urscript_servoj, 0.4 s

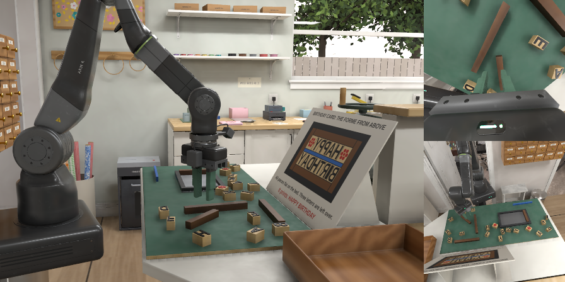R joints 23 29 104 1 46 -46, 399 -211 73, 1 1 -100, 38 -93 -1, 29. Torso joints 482. Camera -27 -1054 355, 46 87 -16, 88 -47 0
servoj([0.3996, 0.5122, 1.8199, 0.0206, 0.8069, -0.8026])
rq_move(187)
set_torso([0.482])

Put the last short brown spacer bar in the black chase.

servoj([0.4710, 0.5389, 1.8062, 0.0069, 0.7961, -0.9148])
